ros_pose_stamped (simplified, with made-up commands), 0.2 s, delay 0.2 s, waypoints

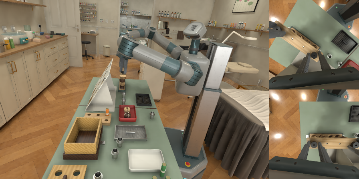R 619 -162 176, 0 0 -100, -12 99 0, 36. L 574 11 176, 0 0 -100, -86 51 0, 36. Base. Camera 276 1200 580, 14 -90 -42, -98 -19 9
right_pose: {position: {x: 0.6195, y: -0.1624, z: 0.1760}, orientation: {x: 0.058, y: -0.998, z: 0.002, w: 0.002}}
right_gripper: {position: 0.0358}
left_pose: {position: {x: 0.5736, y: 0.0108, z: 0.1755}, orientation: {x: -0.497, y: 0.868, z: 0.000, w: 0.001}}
left_gripper: {position: 0.0364}
base: {forward: 0.0000, left: 0.0000, turn_left: 0.000}

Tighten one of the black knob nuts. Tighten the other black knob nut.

right_pose: {position: {x: 0.6190, y: -0.1626, z: 0.1761}, orientation: {x: 0.544, y: -0.839, z: -0.002, w: 0.003}}
left_pose: {position: {x: 0.5737, y: 0.0110, z: 0.1762}, orientation: {x: -0.863, y: 0.506, z: 0.000, w: -0.002}}
base: {forward: 0.0007, left: 0.0001, turn_left: 0.000}
